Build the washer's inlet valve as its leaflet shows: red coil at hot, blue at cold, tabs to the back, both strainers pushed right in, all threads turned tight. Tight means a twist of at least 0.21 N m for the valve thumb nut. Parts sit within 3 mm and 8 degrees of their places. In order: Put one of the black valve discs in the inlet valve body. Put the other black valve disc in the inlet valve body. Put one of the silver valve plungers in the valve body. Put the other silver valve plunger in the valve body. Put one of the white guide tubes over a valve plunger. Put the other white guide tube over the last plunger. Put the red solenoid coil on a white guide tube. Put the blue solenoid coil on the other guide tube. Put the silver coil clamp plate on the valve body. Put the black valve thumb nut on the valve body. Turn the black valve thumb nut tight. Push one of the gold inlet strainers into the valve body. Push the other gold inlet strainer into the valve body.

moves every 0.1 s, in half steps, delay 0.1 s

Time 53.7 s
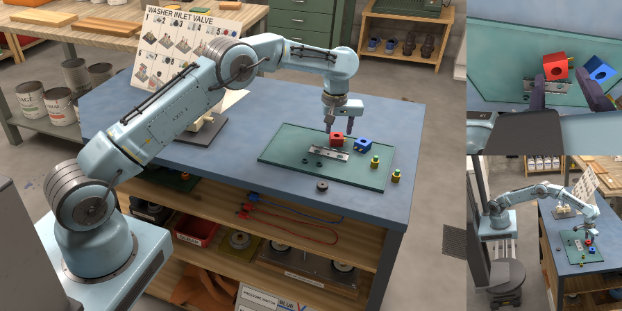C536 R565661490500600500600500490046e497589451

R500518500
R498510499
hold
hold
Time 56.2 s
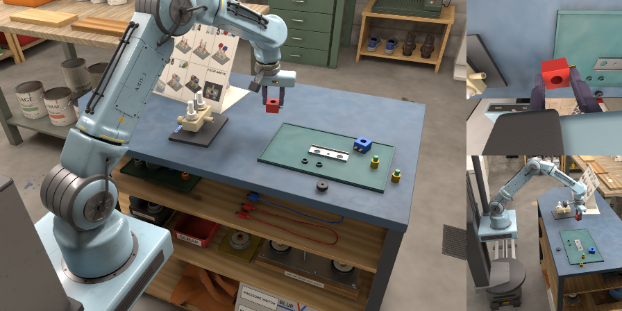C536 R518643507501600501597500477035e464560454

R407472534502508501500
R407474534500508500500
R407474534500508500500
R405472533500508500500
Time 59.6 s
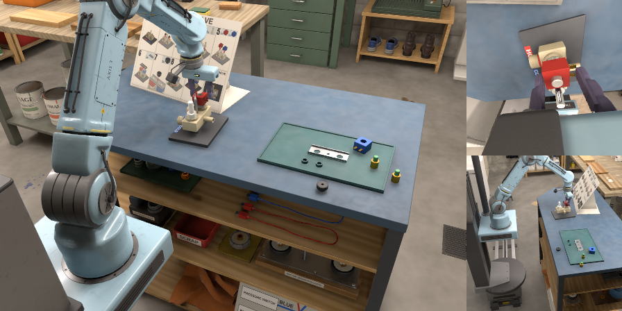C536 R466646525499600500593500464045e437555461

R522460490500496500500
R550456481500492500500
R578472469497486501500
R594492462495480501500
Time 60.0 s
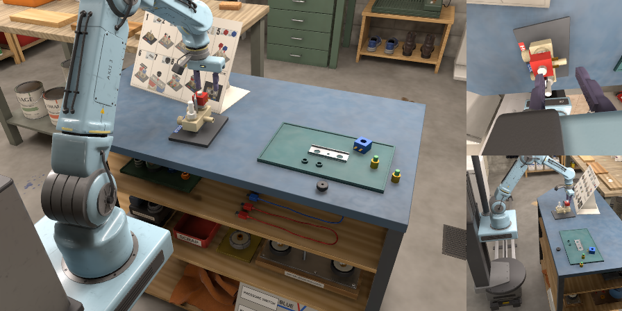C536 R471639523500600500594500467045e439552457

R602508460495476501500
R603514458495472501500
R603516458495470501500
R600518459495468501500
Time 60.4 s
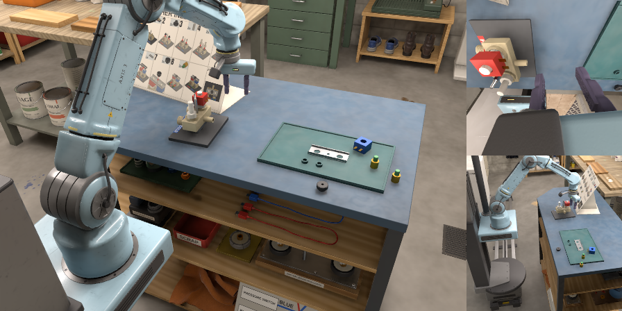C536 R493639514499600496599500485045e451554456

R603516458496466500500
R602516460494466499500
R600516459494466499500
R602518460494466499500
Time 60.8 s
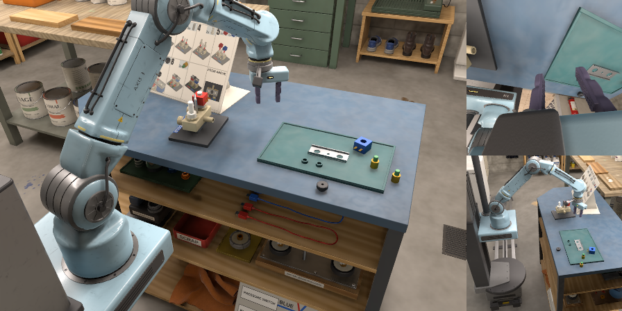C536 R518643504501600491599500513045e464560454

R603518458494466499500
R602518460494466499500
R602516460495466497500
R605518459495466497500
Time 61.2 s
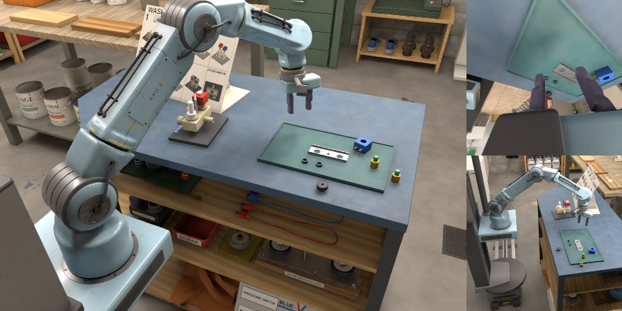C536 R541647495505599487592501539045e478568453

R602518460495468497500
R604518461496470495500
R602518460496474495500
R599520460497476498500
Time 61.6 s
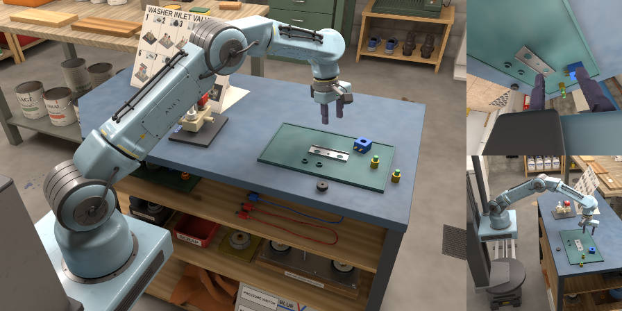C536 R561650487510598485582500557045e491580450

R589528466497482498500
R574534471499486497500
R544532484
R521524491
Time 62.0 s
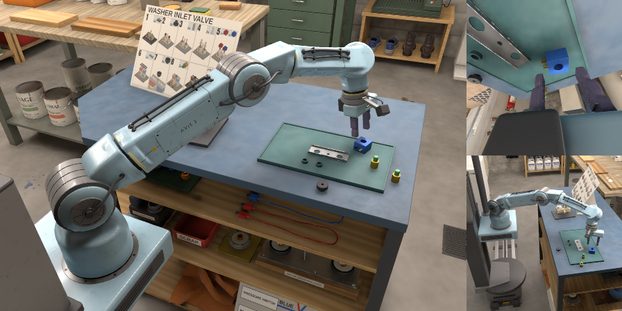C536 R581657479514598485572500569045e503597447

R507512500
hold
R500500500
hold
hold
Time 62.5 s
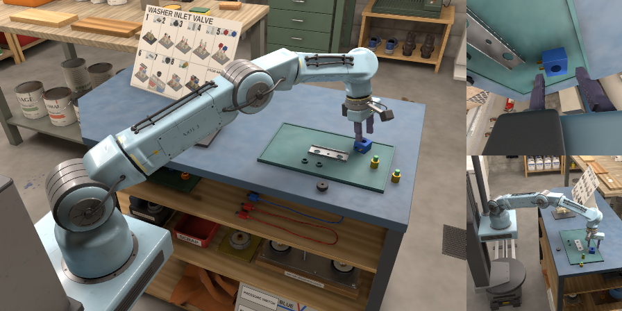C536 R583659478514598485572500569045e505601446

hold
R502512501
R502526501500498500500
R502528501
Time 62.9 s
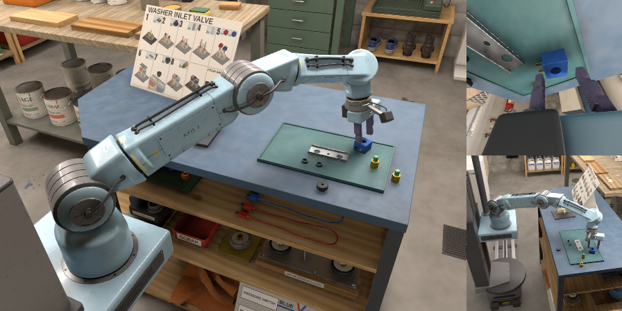C536 R583661478514598485572500569045e505602446

R500518500500500500460
R499510502500500500460
R499504502500500500460
R500500500500500500463
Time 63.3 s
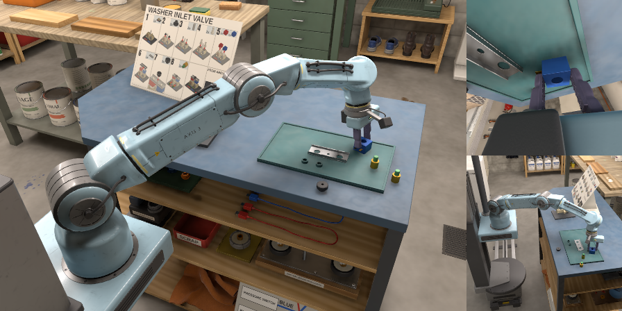C536 R583664478514598485572500570036e506603446

hold
hold
R498498499
R497486501
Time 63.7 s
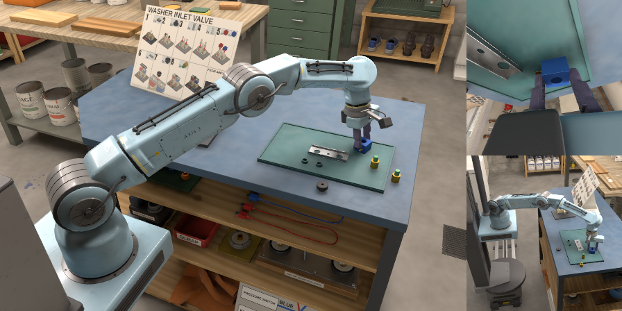C536 R583664478514598485572500570035e506603446

R495470501
R473460507500492500500
R446454513500484500500
R424456519500474500500
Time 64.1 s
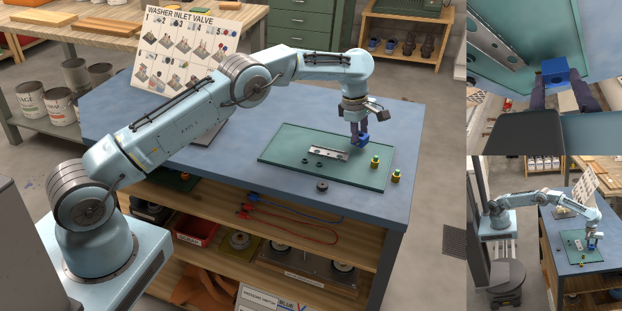C536 R579658479515598486569500573035e503597446

R414466522500466500500
R406472522500456500500
R403472524500450500500
R403474524500448500500
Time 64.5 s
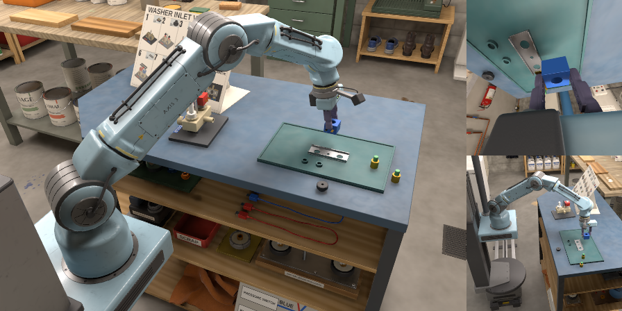C536 R560651484519598491545500589035e491575444

R403476524499444502500
R400476525499442502500
R404476525500442500500
R405476524502440501500
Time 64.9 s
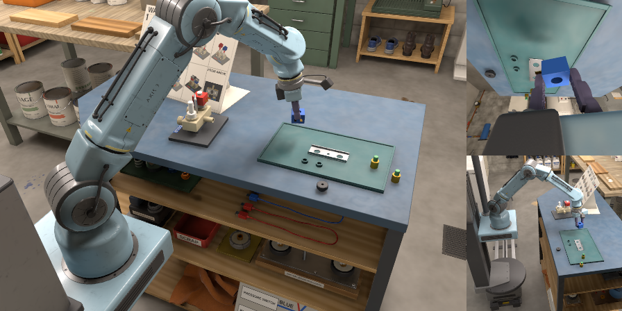C536 R538646490522598499504500600035e478560439

R405478524501440503500
R405478524500442500500e456464479
R404476525500442500500e456466479
R403474524501442503500e462470478
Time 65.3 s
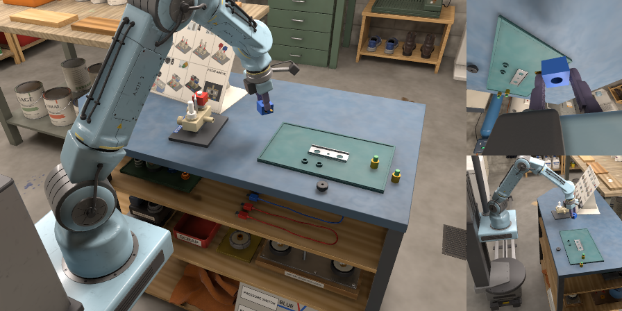C536 R517641495520597509459500591035e469550433

R403476524501442503500e467474476
R400476525500444500500e477480473
R400476525500446500500e492488470
R400478525501450503500e503492471
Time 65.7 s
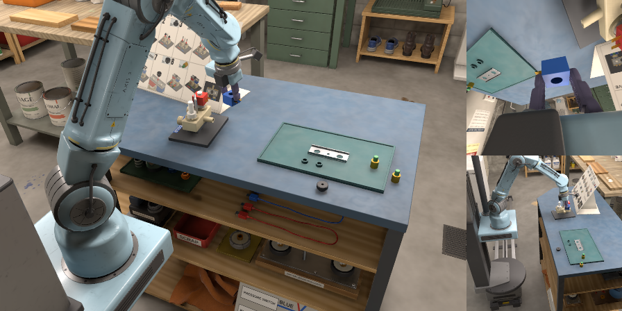C536 R495635500515597517425500566035e461544428

R401478523501456503500e509496477
R408486523500466500500e514502487
R422498519500476500500e512506500
R445510515501486503500
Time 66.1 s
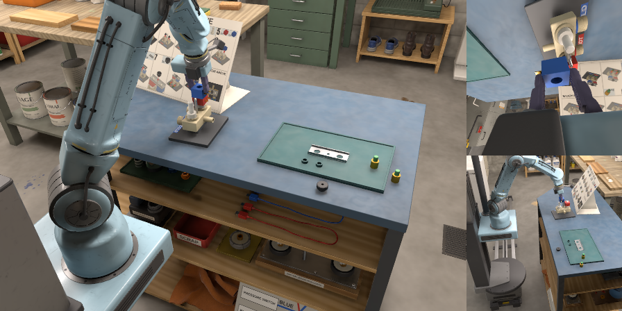C536 R476632505510597520409501542035e462543423

R470516508
R491512504
hold
hold
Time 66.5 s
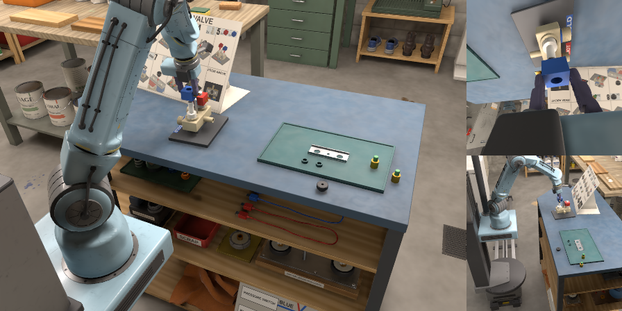C536 R469634507508598521407499536035e463544425

R500506496501500498500
R502514492504500498500
R501518494
R501518498501500498500
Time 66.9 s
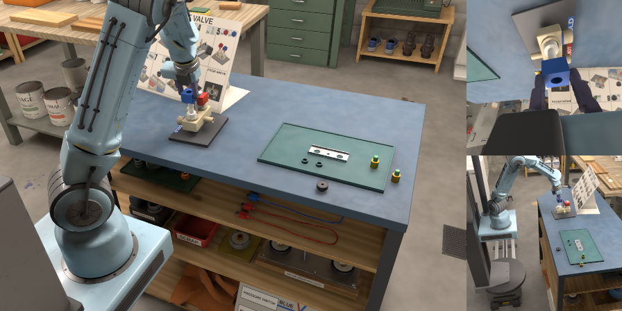C536 R469636506509597522407500536035e462544425

R500524500
R500530500
R500532500
R500528500
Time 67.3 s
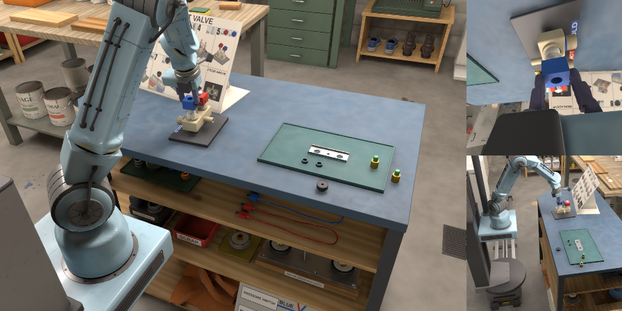C536 R469641506509597523407501536035e464545427

R500520500
R500512500
hold
hold
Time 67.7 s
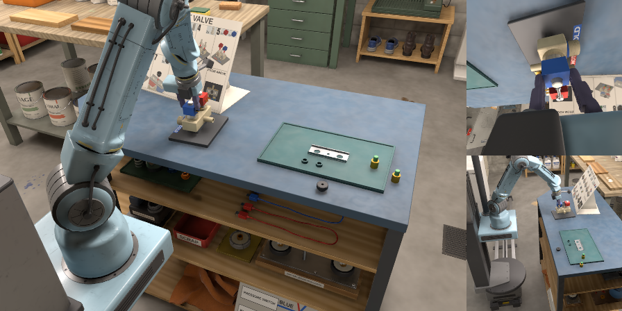C536 R469646506509597523407501536035e465547430

hold
hold
hold
hold
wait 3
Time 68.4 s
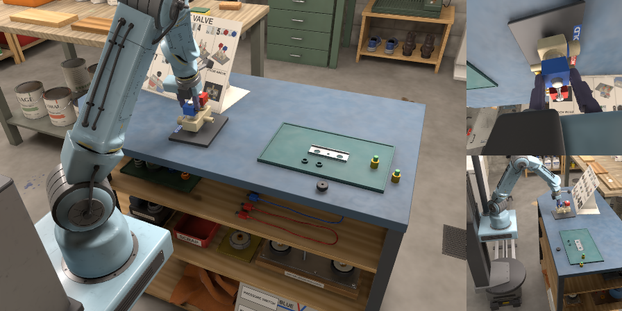C536 R469646506509597523407501536035e465547430

hold
hold
hold
R500502500500500500510
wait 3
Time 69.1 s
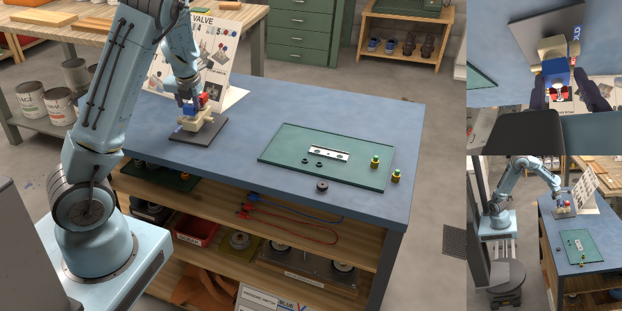C536 R469646506509597523407501536043e465547430

R501492498
R503480499
R515464495500504500500
R532448489499512502500
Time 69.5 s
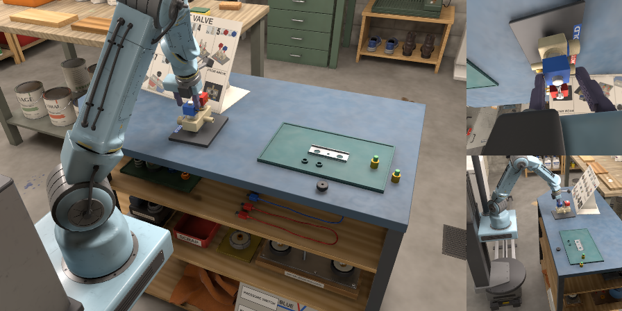C536 R469644505509597522407501536045e464546429

R557452478496522502500
R583478469495534501500
R600504463494544503500
R603520462493552505500
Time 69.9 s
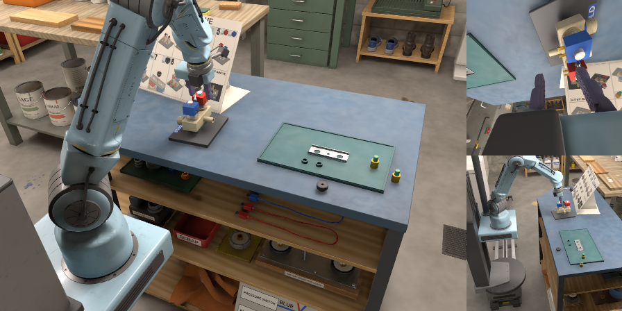C536 R481636501511598519414500551045e464544422

R603528462494558506500
R598530462494558506500
R598530459494560506500
R598530462496562507500
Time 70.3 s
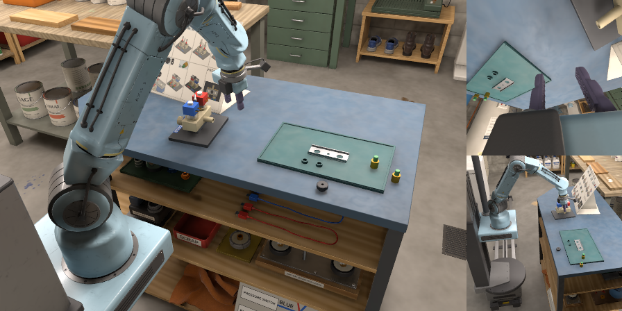C536 R503641492512599509442500582045e472549423

R598530462496564507500
R596530463498562508500
R596532466498560508500
R600532463500558507500
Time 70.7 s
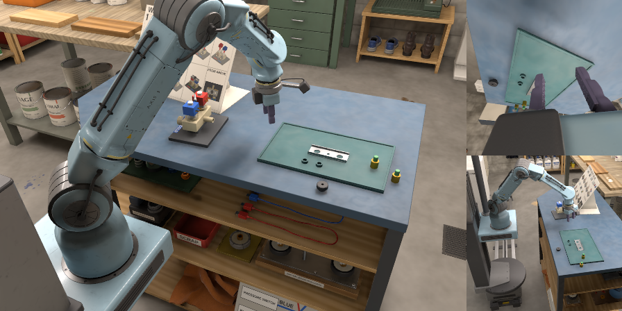C536 R525647484508600501486500599045e482556425

R597532464500554507500
R598532462501550505500
R590536469501542505500
R576540472501532503500
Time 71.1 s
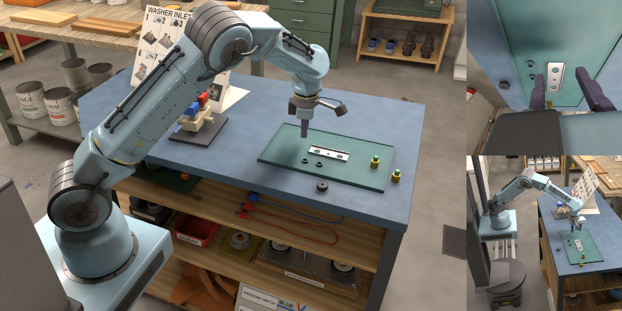C536 R547654476502600499528500596045e494567425

R556540479502522501500
R529532489
R511520497
R502510501
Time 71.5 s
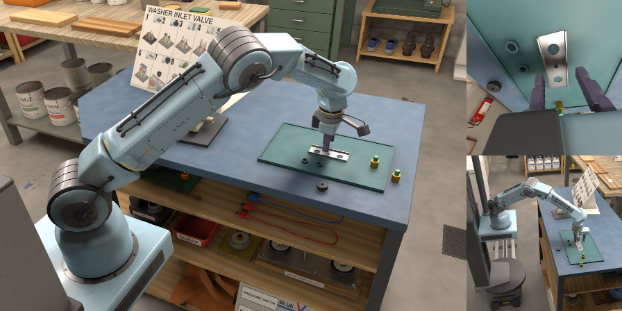C536 R559662472500600500544500590045e502577425

hold
hold
R500512500
R500524500
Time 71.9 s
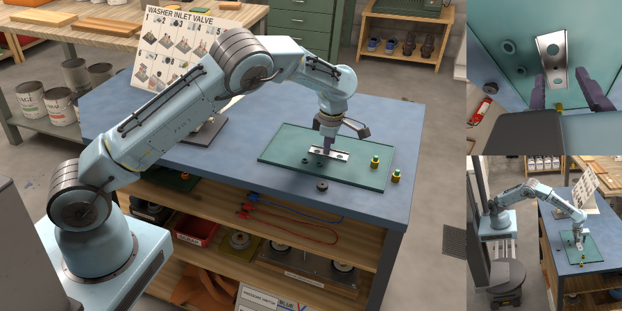C536 R559664472500600500544500590045e502578425

R500524500
R500516500500500500460
R500510500500500500460
R500504500500500500460
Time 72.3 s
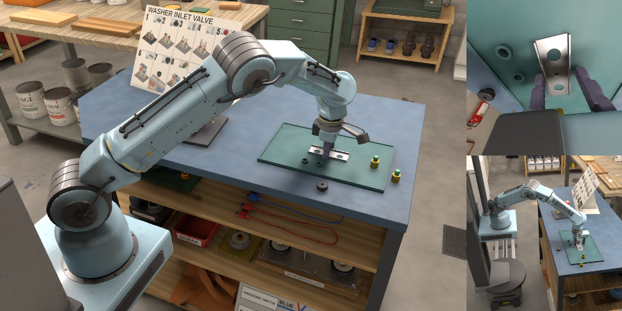C536 R560668472500600500544500590045e503580426

R500500500500500500490
R500500500500500500490
R500500500500500500490
R500498500
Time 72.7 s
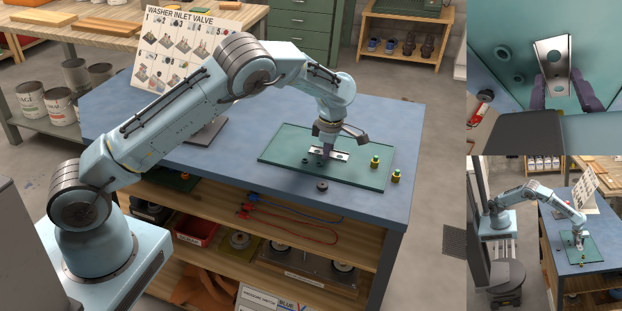C536 R560668472500600500544500590038e503580426

R498486499
R494470503
R470456515500508500500
R443450527500516500500
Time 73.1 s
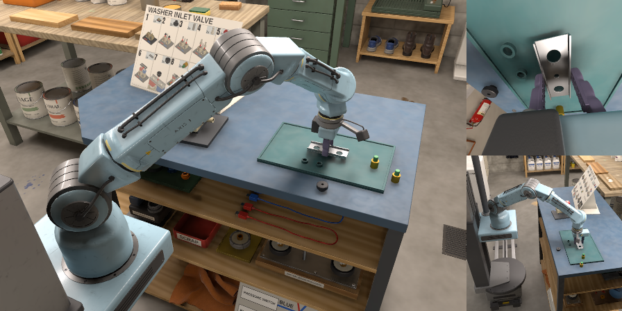C536 R558664472500600500545500589038e502578426

R424452535500524500500
R415460539500532500500e451448513
R410468543499540502500
R408470544500544500500
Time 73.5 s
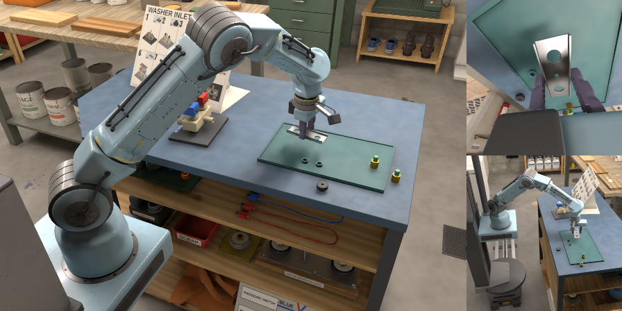C536 R541655480500600500562500578038e493567428

R409470542500544500500
R409470542500546500500
R409472542500548500500
R408472544500550500500
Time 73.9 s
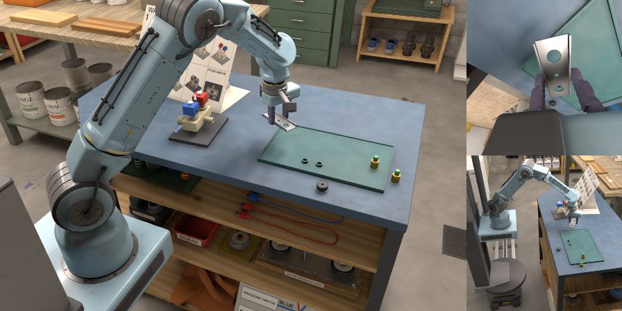C536 R521649489500600500585500552038e480558433

R408470544502552501500
R410470543502550501500
R408470544500550500500
R408472544500548500500
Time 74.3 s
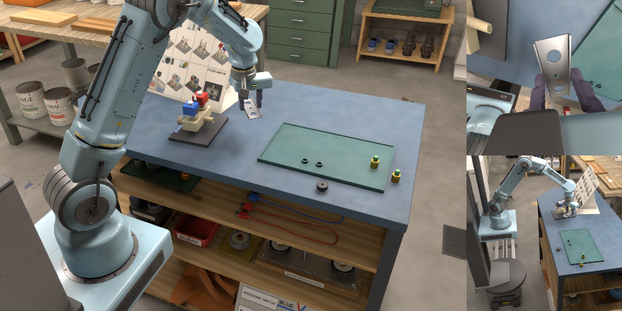C536 R501642499500600501599500516038e466551438

R410472543500546500500
R410472543500544500500
R408472544500540500500
R409474542500536500500
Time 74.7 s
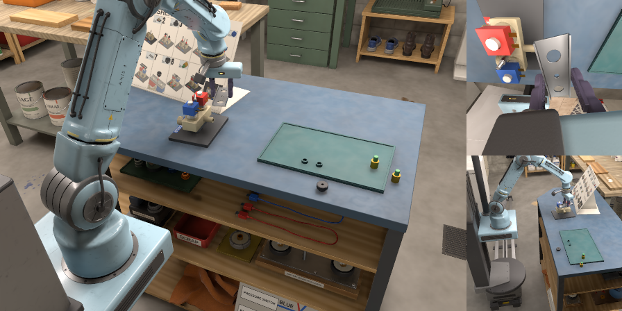C536 R481637508500600501598500482038e453547442

R418486538500528500500
R433498533500518500500
R457510522500508500500
R481516510
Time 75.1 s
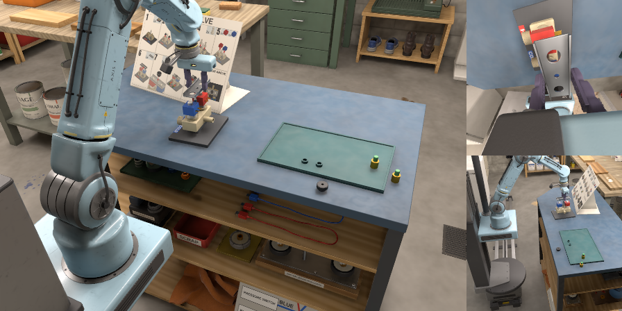C536 R464634516501600501593500464038e444546445

R494512503
hold
hold
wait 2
R502506501
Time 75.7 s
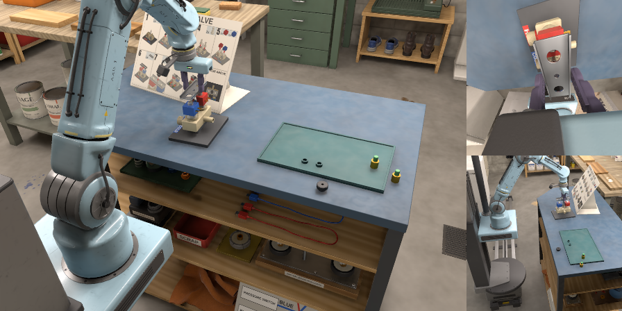C536 R463636517500600501593500464038e444547447

R502512504498500499500
R501516503
R499516502
R500520500
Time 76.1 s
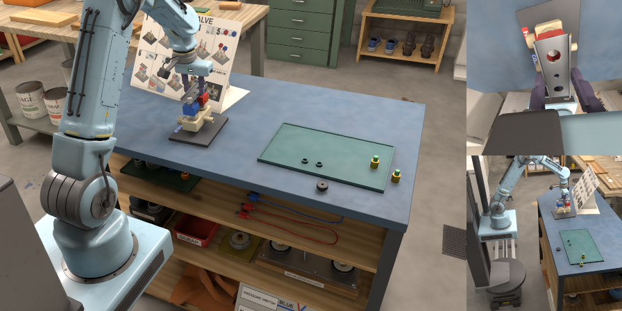C536 R463639517501600501593499464038e444548449

R500522500
R500516500
R500508500
R500504500
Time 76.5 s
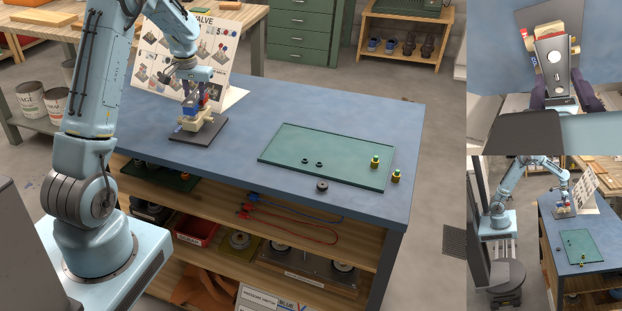C536 R463643517501600501593500464038e445549450

hold
hold
R500502500500500500510
R500502500500500500509
hold
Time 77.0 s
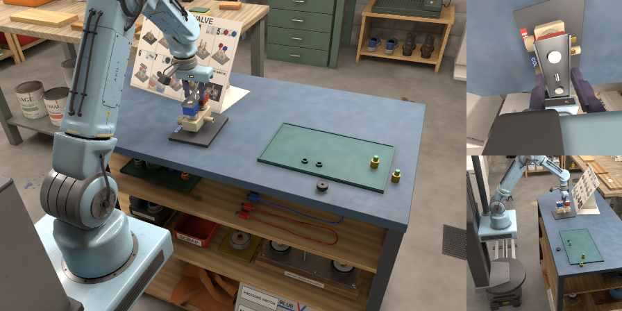C536 R463643517501600500593500464038e445549451

hold
R500492500
R497482501
R506470494
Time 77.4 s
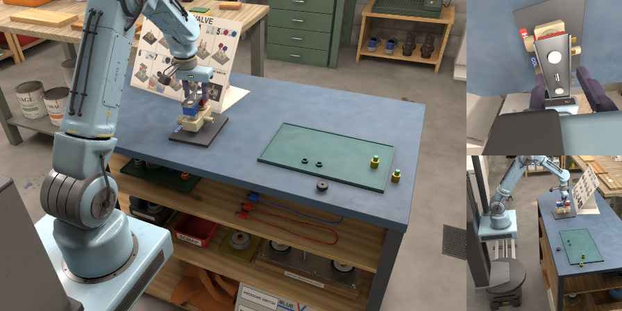C536 R463643517501600500593500464047e445549450

R523460481
R544466463500500500490
R562486446500498500500
R575504435
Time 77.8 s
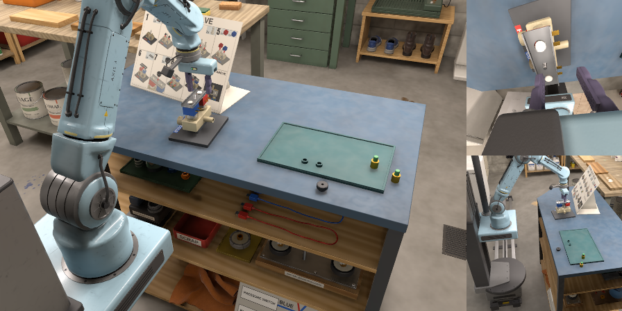C536 R468636513501600501593499464046e445546445

R579514432499498502500
R576522433499498502500
R575524435500496500500
R576524433
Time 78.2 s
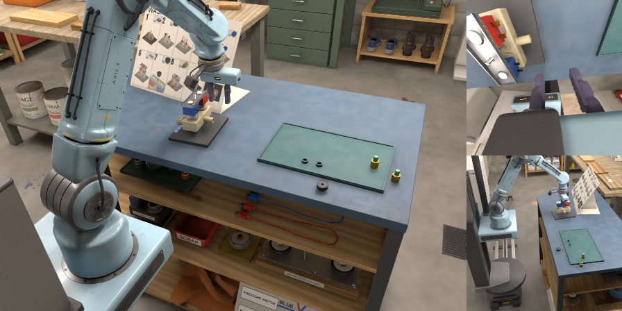C536 R484638499500600500594500466037e451544438

R576524433500498500500
R575524435500496500500
R575522435
R576524433500498500500
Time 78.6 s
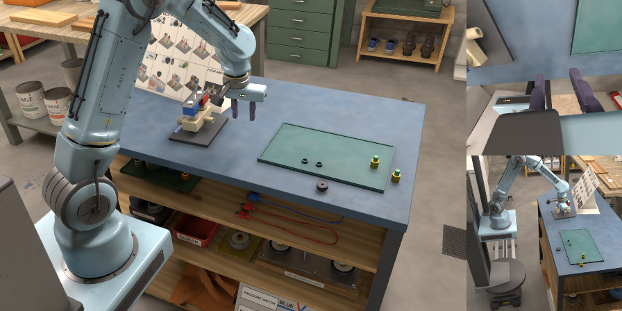C536 R499643486500600501595500468037e459545433

R575524435500496500500
R575524435
R576522433498498499500
R575522435498498499500
